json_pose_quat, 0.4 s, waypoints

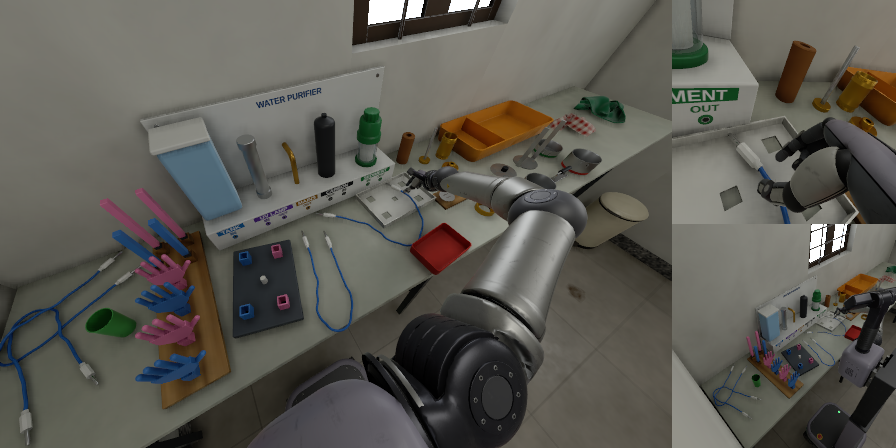R 513 -555 50, 37 29 -88, 60 -80 -1, 14, tips 13 20 104, 13 58 105, 5 37 62, -8 34 55. Base. Head -29 53. Camera 115 -40 623, 53 -29 -80, -48 -87 0
{"arm": {"position": [0.513, -0.555, 0.050], "rotation": [0.082, -0.920, -0.306, -0.230], "gripper": 0.014, "thumb": [0.013, 0.020, 0.104], "index": [0.013, 0.058, 0.105], "middle": [0.005, 0.037, 0.062], "ring": [-0.008, 0.034, 0.055]}, "base": [0.000, 0.000, 0.000], "head": [-0.506, 0.924]}

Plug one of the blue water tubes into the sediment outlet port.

{"arm": {"position": [0.538, -0.551, 0.039], "rotation": [0.025, -0.977, -0.146, -0.152], "index": [0.012, 0.058, 0.105], "ring": [-0.009, 0.034, 0.055]}, "head": [-0.508, 0.924]}
